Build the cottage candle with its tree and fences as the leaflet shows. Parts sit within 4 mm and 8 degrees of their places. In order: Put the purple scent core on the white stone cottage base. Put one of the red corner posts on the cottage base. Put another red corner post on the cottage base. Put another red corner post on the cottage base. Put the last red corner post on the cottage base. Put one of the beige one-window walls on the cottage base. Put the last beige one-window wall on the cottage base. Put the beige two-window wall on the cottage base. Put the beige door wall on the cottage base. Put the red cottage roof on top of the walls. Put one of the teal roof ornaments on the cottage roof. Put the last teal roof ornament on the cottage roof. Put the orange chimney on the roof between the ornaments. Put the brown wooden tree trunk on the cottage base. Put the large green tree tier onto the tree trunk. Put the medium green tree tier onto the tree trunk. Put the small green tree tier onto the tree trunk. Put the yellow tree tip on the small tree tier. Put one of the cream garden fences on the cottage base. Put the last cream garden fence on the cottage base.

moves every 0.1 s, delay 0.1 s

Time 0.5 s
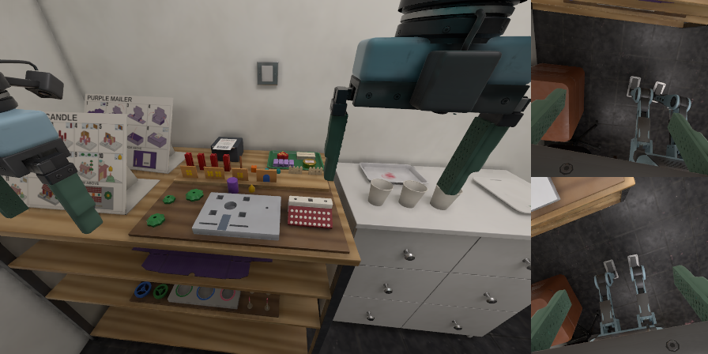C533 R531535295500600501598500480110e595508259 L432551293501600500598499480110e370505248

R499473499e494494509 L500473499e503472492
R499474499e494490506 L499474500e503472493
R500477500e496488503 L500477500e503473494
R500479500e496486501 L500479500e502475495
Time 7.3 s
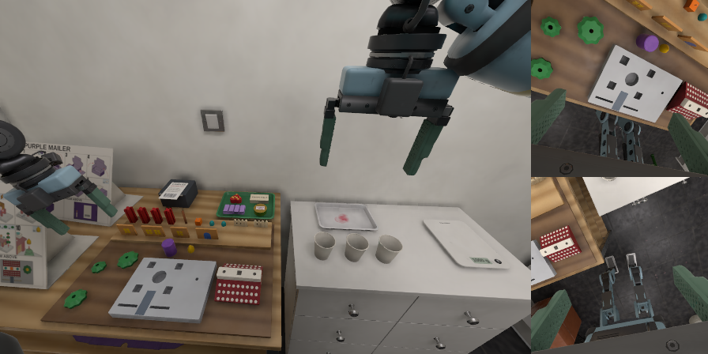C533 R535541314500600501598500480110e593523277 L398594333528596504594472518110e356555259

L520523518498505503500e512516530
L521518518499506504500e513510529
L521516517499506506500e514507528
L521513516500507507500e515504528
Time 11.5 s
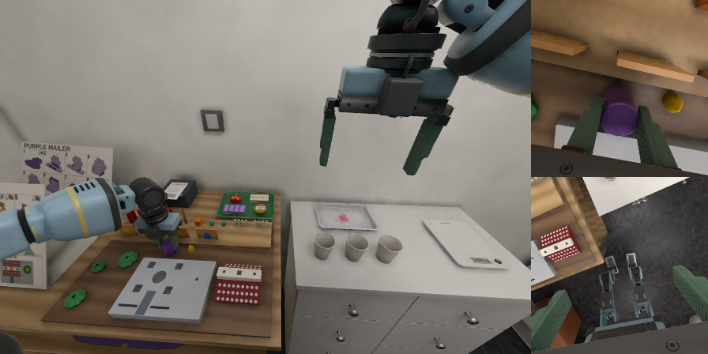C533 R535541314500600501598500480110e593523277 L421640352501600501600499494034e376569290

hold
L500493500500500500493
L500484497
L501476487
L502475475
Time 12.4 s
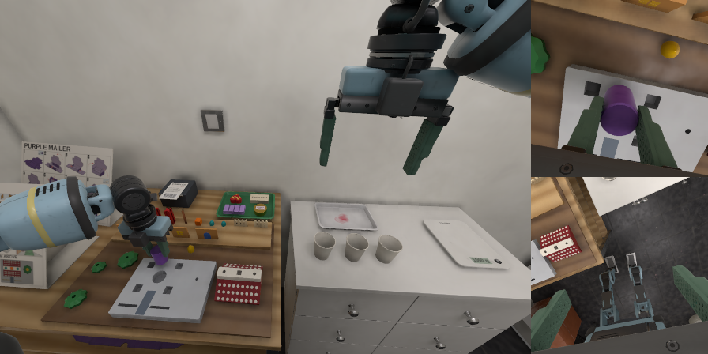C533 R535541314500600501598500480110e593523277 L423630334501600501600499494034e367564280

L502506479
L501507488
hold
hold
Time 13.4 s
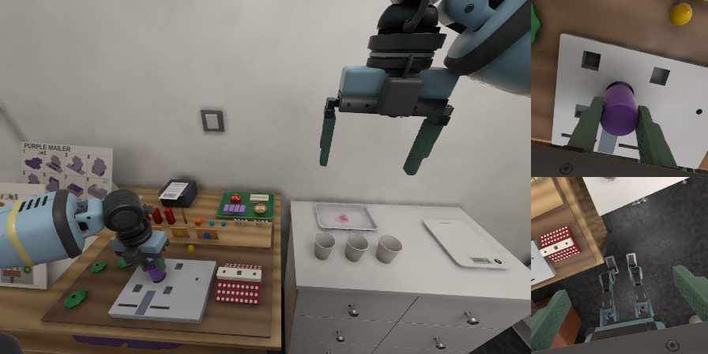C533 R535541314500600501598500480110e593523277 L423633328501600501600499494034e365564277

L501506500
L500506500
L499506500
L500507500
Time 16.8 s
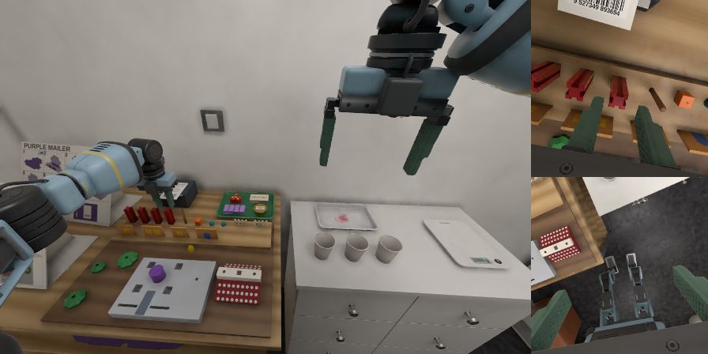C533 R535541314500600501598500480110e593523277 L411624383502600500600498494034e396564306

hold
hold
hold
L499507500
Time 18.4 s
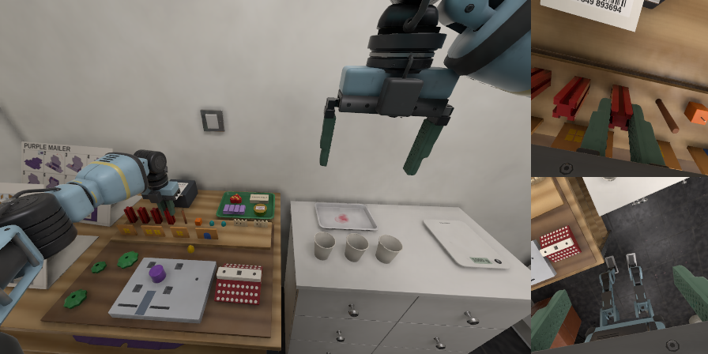C533 R535541314500600501598500480110e593523277 L410633383501600500600499494019e398569307

hold
L500500500500500500492
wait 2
L500490500
L500477498e492487498
L503464491e482481493
L506458481
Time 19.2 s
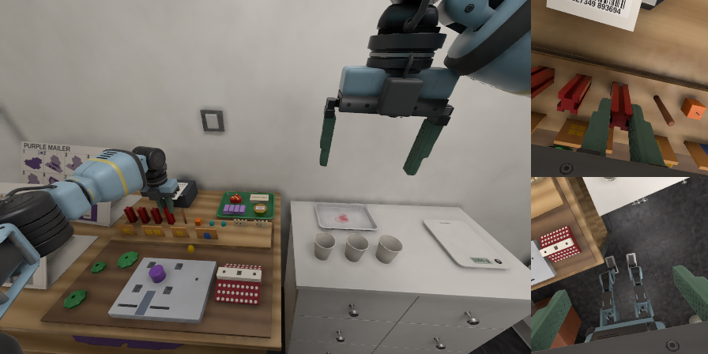C533 R535541314500600501598500480110e593523277 L411629383501600500600499494019e397566306

L511463469
L515472459
L517482453
L518489450
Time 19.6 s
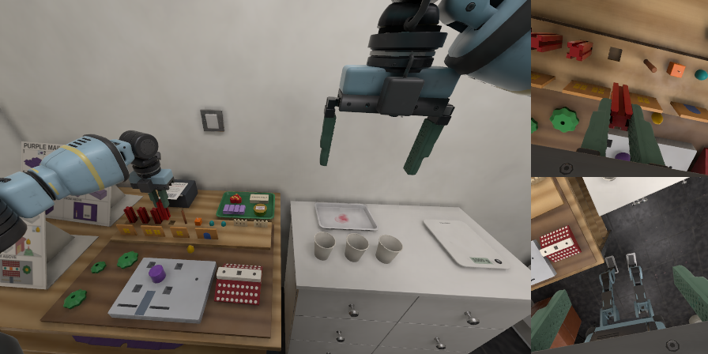C533 R535541314500600501598500480110e593523277 L415613370500600501600500494019e384560298

L519495447
L519497447e478496477
L519499447e482496479
L520501447e485498481
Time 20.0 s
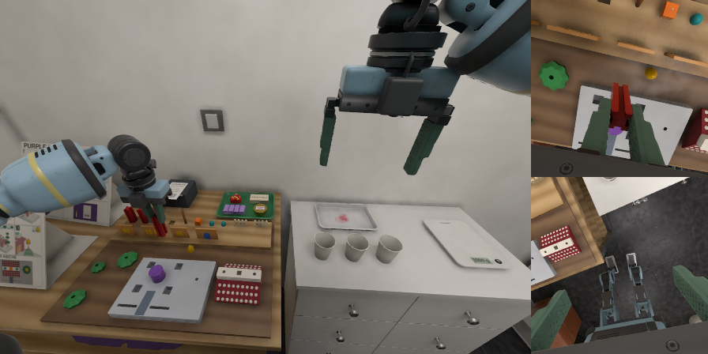C533 R535541314500600501598500480110e593523277 L423609346500600501600500494019e371559286

L519508449
L518516452
L515526461
L510533472
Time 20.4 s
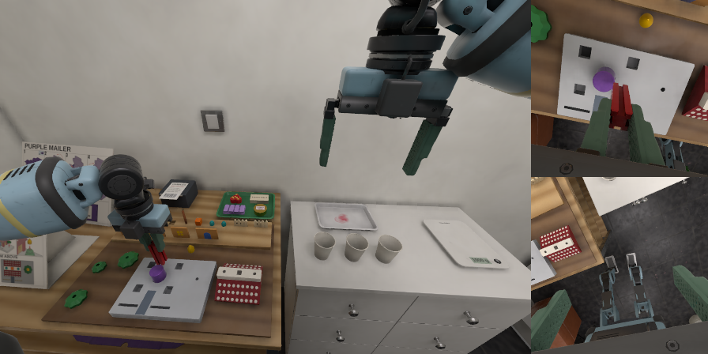C533 R535542314500600501598500480110e593523277 L431614325501600501600500494019e367560280

L505531485
L502522494
L501511499
hold
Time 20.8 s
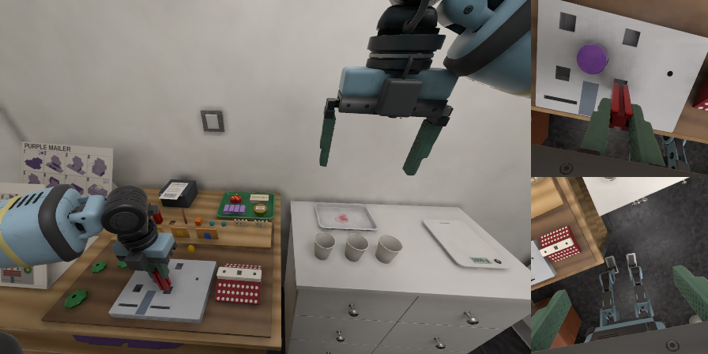C533 R535542314500600501598500480110e593523277 L433625319501600501600499494019e366563279

hold
L500503500
L500506501
L500506501
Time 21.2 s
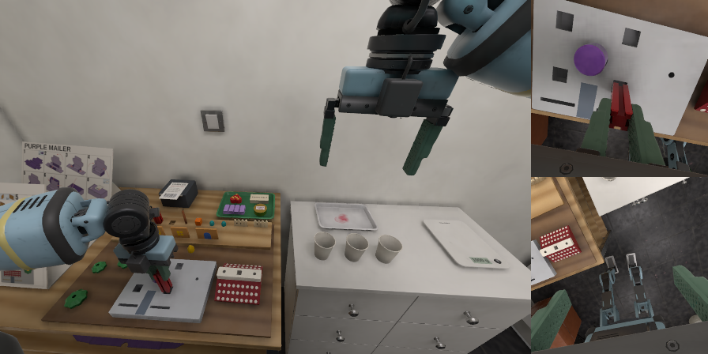C533 R535542314500600501598500480110e593523277 L433627319501600500600499494019e366563279

L500505501
L500505500
L500506500
L500508500
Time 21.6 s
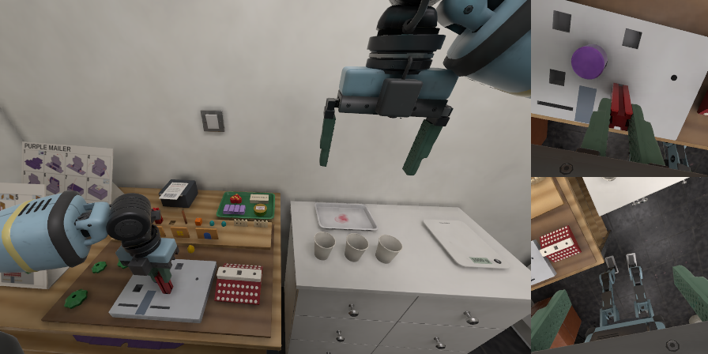C533 R535542314500600501598500480110e593523277 L433629319501600501600499494019e367564279

L500509500
L500507500
L500505500
hold
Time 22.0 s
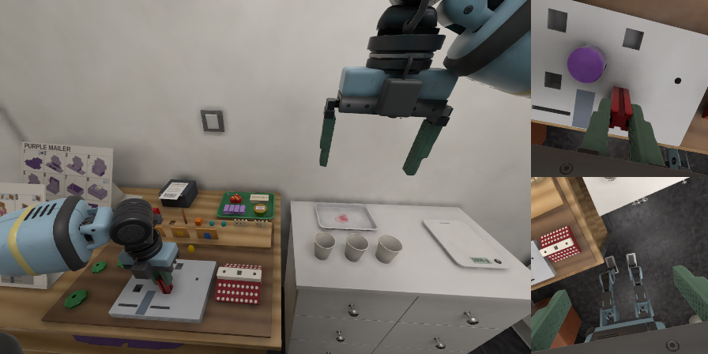C533 R535542314500600501598500480110e593523277 L433632319501600500600499494019e367565279

hold
hold
L500501500500500500515
hold
hold
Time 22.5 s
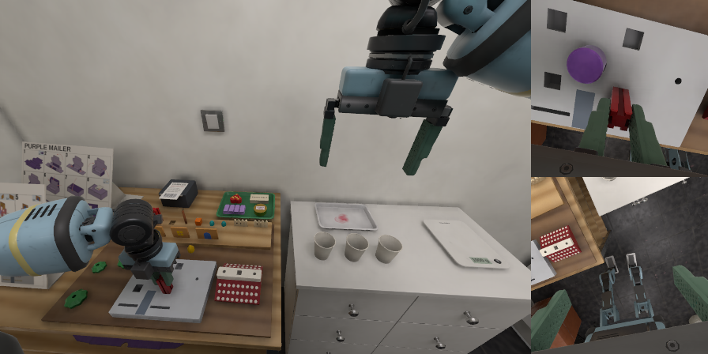C533 R535542314500600501598500480110e593523277 L433633319501600501600499494034e367566279

hold
L500495500
L500486500
L500479508
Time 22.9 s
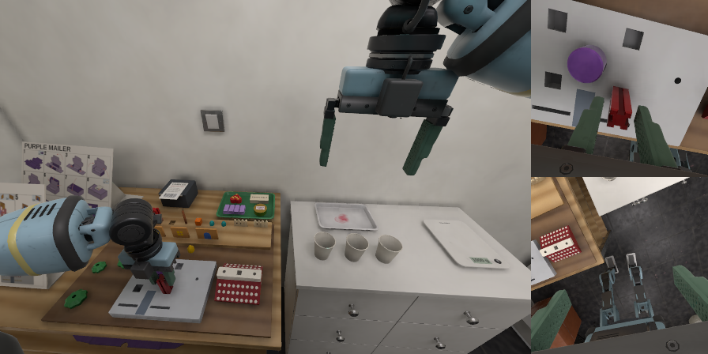C533 R535542314500600501598500480110e593523277 L433631319501600501600499494034e367565279

L502477522501500500500e506492510
L503483536502500500500e512494518
L502491547
L496497551501500500500
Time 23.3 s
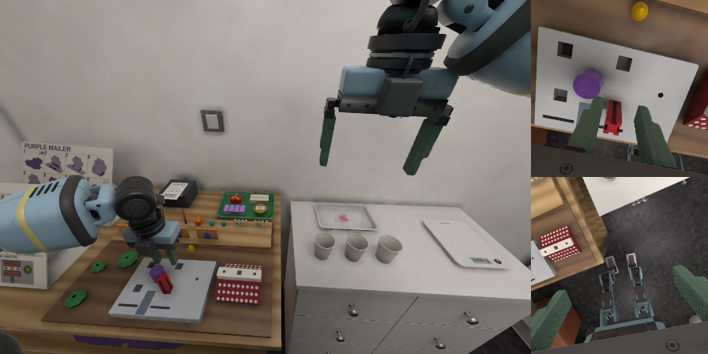C533 R535541314500600501598500480110e593522277 L434623330501600502600499494034e369562283

L488497552502500500500
L479499549502500500500
L471499546503500500500
L467499543
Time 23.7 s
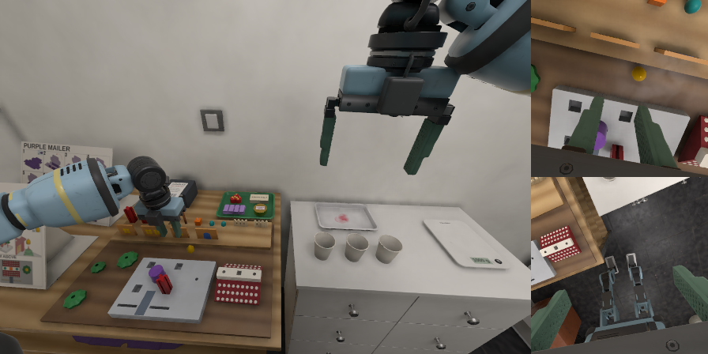C533 R535541314500600501598500480110e593523277 L426622354501600504600499494034e376563291

L464499541502500500500
L462500540502500500500e509497509
L461500539503500500500
L463500537
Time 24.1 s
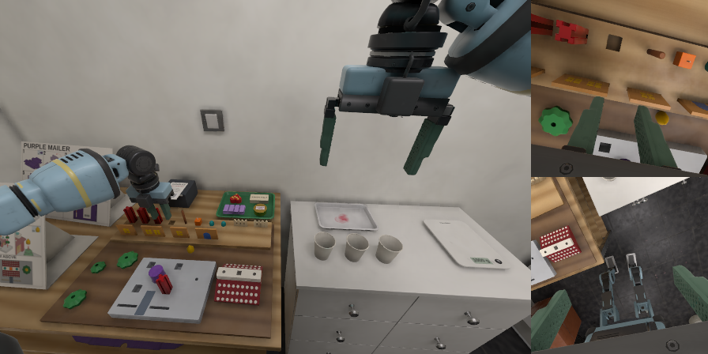C533 R535541313500600501598500480110e593523277 L412622369501600506600499494034e379563294

L466502534502500501500
L472504527502500501500
L481506518
L490505509
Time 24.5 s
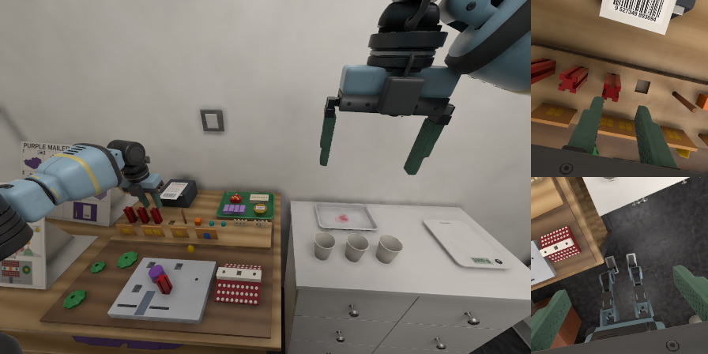C533 R535541313500600501598500480110e593523277 L399623382501600508600499494034e386563300

L497503503
hold
hold
hold
L499506501
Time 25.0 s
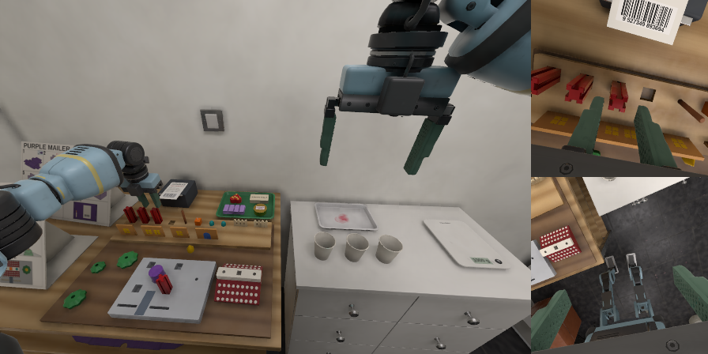C533 R535541313500600501598500480110e593523277 L398624383501600509600500494034e388564302

L499512501
L500517501
L500517501501500500500
L500514500
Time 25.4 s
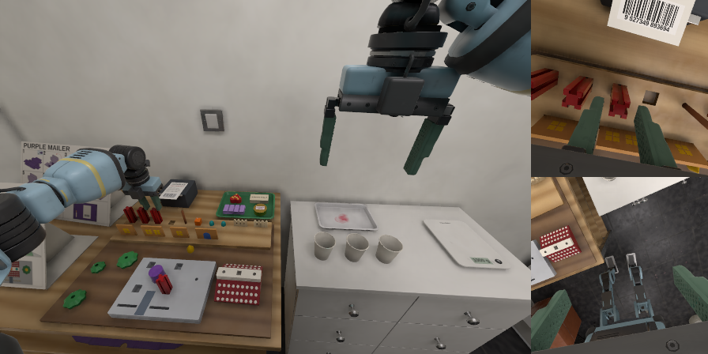C533 R535541313500600501598500480110e593523277 L398628384501600509600500494034e389566302

L500509500
hold
hold
hold
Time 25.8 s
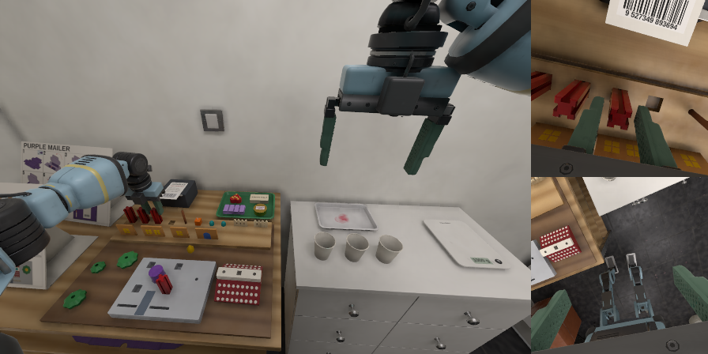C533 R535541313500600501598500480110e593523277 L398633384501600510600500494034e390568302

L500500500500500500478
hold
hold
hold
hold
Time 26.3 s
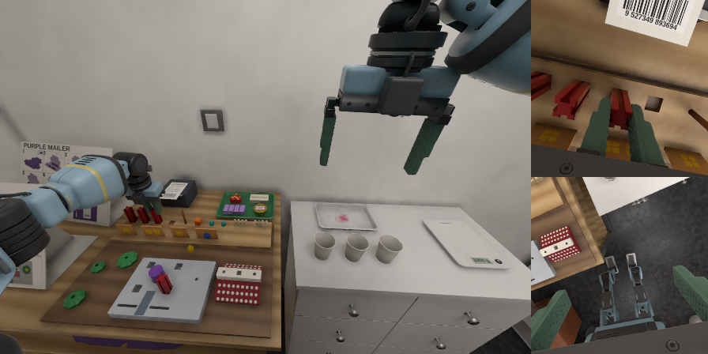C533 R535541313500600501598500480110e593523277 L398633384501600510600500494019e390568302

L500500500500500500492
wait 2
L500491500
L500480499
L501466496e492483496
L502458490e486480492
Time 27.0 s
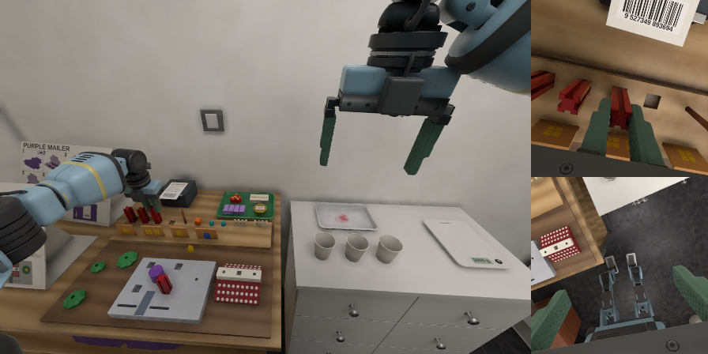C533 R535541313500600501598500480110e593522277 L398627383501600510600500494019e388564301

L504461478e475483482
L508473464e467490473
L510485456e465494468
L511497451
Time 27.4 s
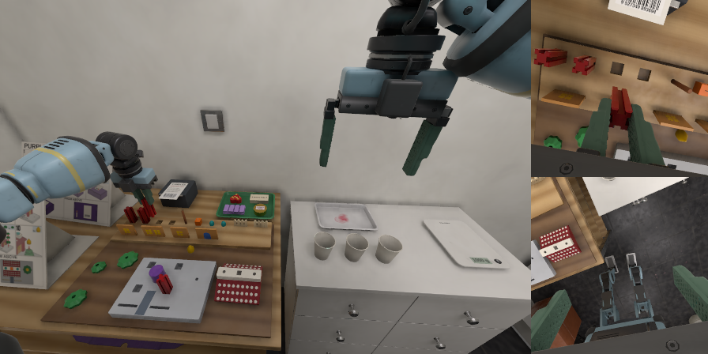C533 R535542314500600501598500480110e593523277 L400613375500599510600500494019e379560294

L511507449
L512510450
L512513451
L511514451
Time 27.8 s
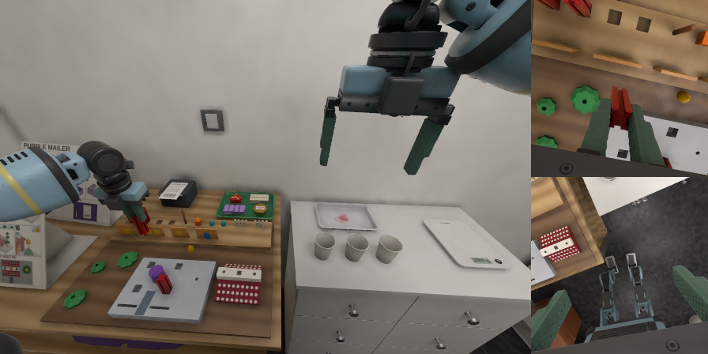C533 R535541314500600501598500480110e593523277 L405614354500599511600500494019e367559280

L511514451
L511514451
L510514456
L509514462
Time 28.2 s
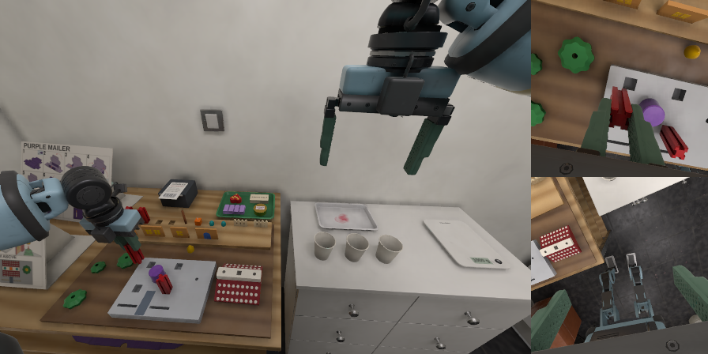C533 R535541314500600501598500480110e593523277 L410620330501599510600500494019e358558265

L507512474
L503510485
L501506493
hold
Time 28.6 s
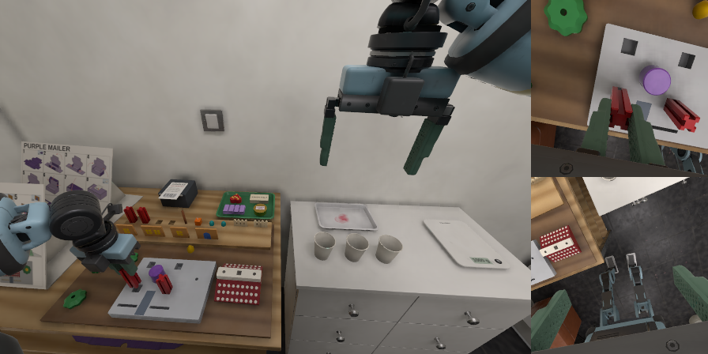C533 R535541314500600501598500480110e593523277 L412625320501600510600500494019e357558261

hold
L500503501500500499500
L500505502
L500506501
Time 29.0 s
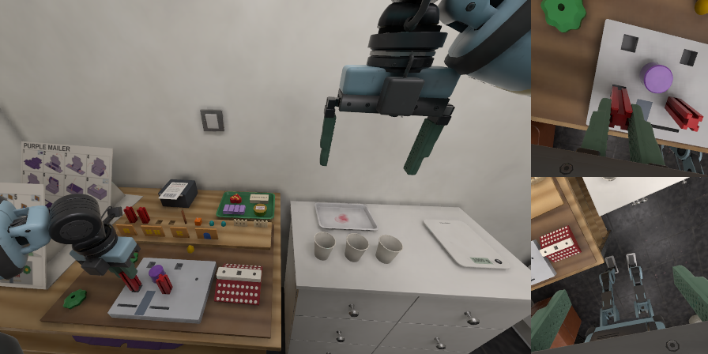C533 R535541314500600501598500480110e593523277 L412626320502600510600499494019e357558261

L500505500
L500505500
L500506500
L500508500
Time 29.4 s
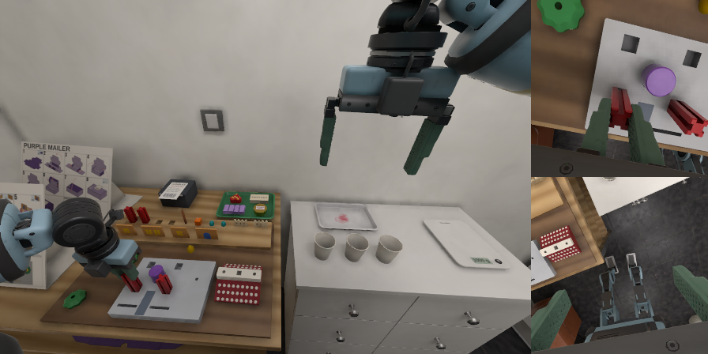C533 R535541314500600501598500480110e593523277 L412628320502600510600499494019e357558261

L500509500
L500507500
L500505500
hold
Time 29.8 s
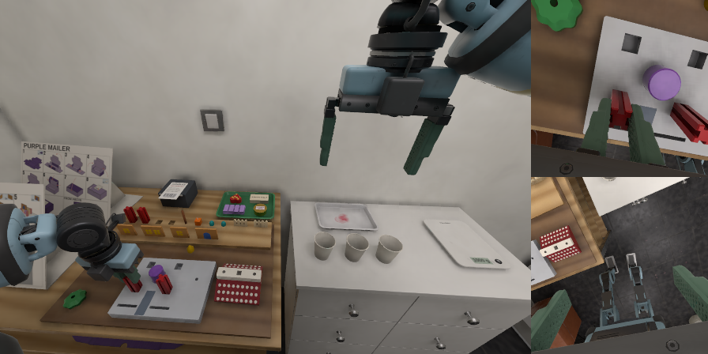C533 R535541314500600501598500480110e593523277 L412631320502599510600499494019e357559261

hold
hold
L500501501500500500515
hold
L500501500
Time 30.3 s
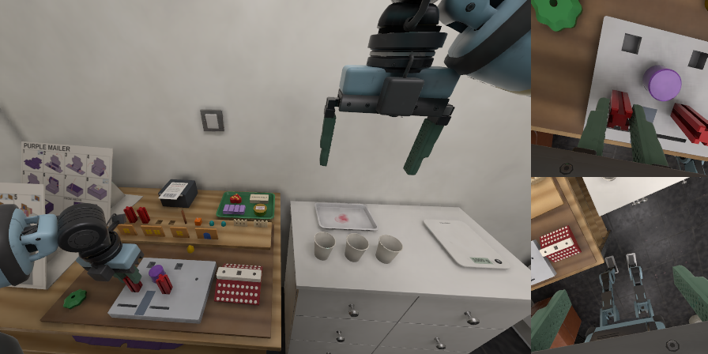C533 R535541314500600501598500480110e593523277 L412632320502599510600499494030e357559262

hold
L500495500
L500486500
L499476503
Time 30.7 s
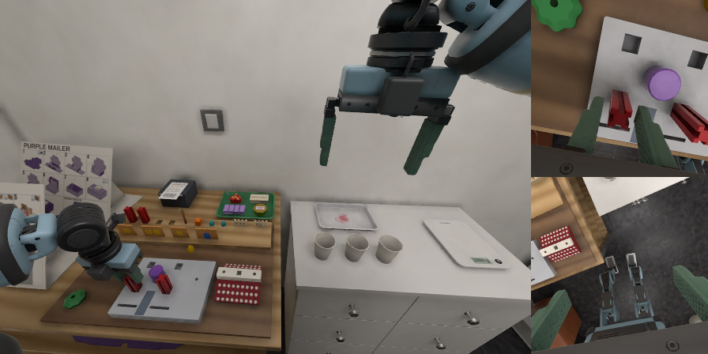C533 R535541314500600501598500480110e593523277 L412630320502599510600499494034e357559262

L496467508501500500500
L491467519
L486475533501500500500
L482486544501500500500
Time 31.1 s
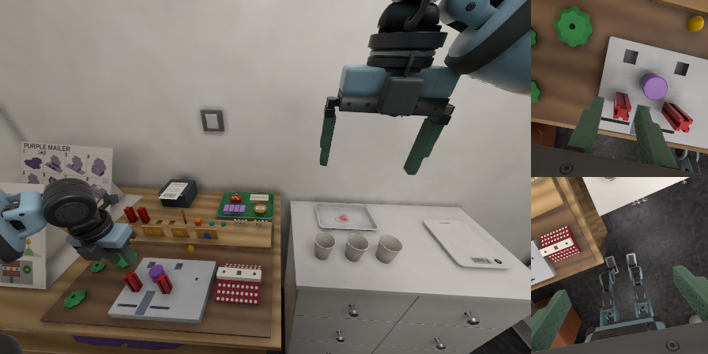C533 R535541314500600501598500480110e593523277 L408617329502599511600499494034e358557263

L481495548502500500500e510501523
L480501548
L480504548502500500500
L480508548502500500500
